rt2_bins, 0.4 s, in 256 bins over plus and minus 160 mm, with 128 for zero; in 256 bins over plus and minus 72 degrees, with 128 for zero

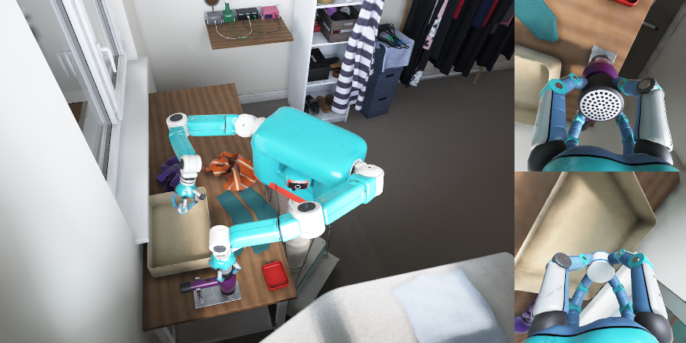R 428 -332 206, 37 -4 -93, 63 -72 28, 33, tips 0 -23 123, 23 0 122, 0 24 122, -23 0 122. L 544 -12 202, -1 0 -100, -37 93 0, 50, tips 0 32 122, 32 0 122, 0 -31 122, -32 0 122. Base. Camera 952 431 1382, -54 -39 -74, -58 81 0

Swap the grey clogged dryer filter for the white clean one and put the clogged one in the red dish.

0 128 128 128 128 128 128 218 128 128 128 128 128 127 128 128 128 128 128 127 128 128 142 128 128 128 184 128 128 128 128 128 128 128 128 128 128 128 128 128 128 128
